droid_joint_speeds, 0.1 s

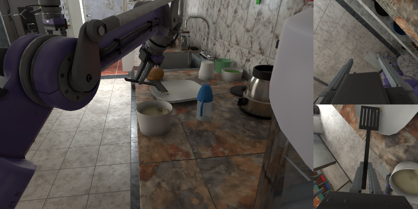R joints -14 44 73 30 76 -164, 607 107 135, 0 53 -85, -14 -84 -53, 13. L joints 22 16 71 3 82 -23, 458 365 211, 0 0 -100, 0 -100 0, 80. Torso joints 276. Camera 74 -408 383, 70 57 -43, 63 -78 -2

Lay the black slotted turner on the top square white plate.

[-0.17, 0.05, -0.07, -0.66, -0.21, 0.18, 1.00, 0.00, 0.00, 0.00, 0.00, 0.00, 0.00, 0.00, 0.000]
